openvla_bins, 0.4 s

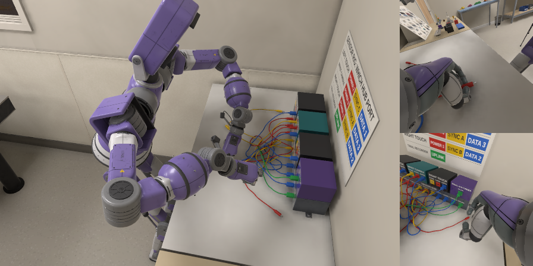R 162 155 1059, 12 45 89, 99 5 -15, 12, tips 17 28 107, 17 66 108, 7 43 74, -10 40 66. L 97 116 1375, -29 65 70, 16 -69 71, 0, tips 18 -35 106, 20 -55 108, 6 -43 66, -10 -41 58. Base. Camera 1041, -3 -72 -69

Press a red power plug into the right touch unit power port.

128 128 128 128 128 128 32 128 128 128 128 128 128 128 128 128 128 128 128 135 83 82 130 91 94 0 128 127 127 128 129 127 128 128 127 128 127 127 128 128 128
